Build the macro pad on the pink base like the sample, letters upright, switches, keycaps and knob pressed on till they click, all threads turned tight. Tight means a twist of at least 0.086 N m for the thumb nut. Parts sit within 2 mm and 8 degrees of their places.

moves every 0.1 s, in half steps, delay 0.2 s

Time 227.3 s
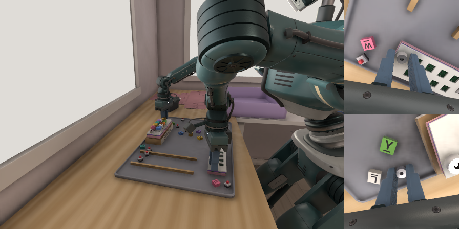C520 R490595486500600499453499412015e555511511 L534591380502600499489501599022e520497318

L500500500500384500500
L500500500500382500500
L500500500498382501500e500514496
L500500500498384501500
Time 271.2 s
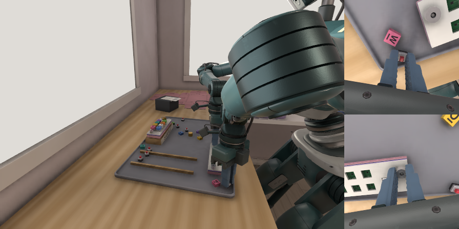C520 R542590418499600499521501598014e545532494 L541595364501600500577499564013e528506298

R500498500499572498500
R500500500502572499500e504512499
R500498500502572499500
R500498500500558500510
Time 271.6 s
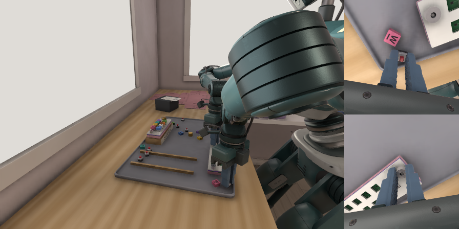C520 R542590418500600499569501572014e547536494 L541595364501600500577499564013e528506298

R500500500500492500508
R499500498500422500500
R499500498500392500500
R502500499500386500500e487470499
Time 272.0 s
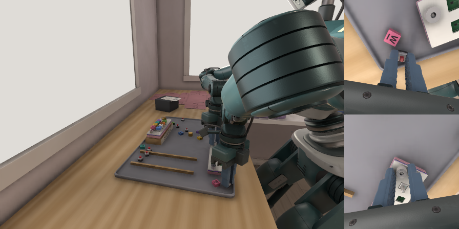C520 R542590418499600499587501549022e548538494 L541595364501600500577499564013e528506298

R500500500498384501500
R500500500498384501500
R501500502500386500500
R500500500501386502500e489470498
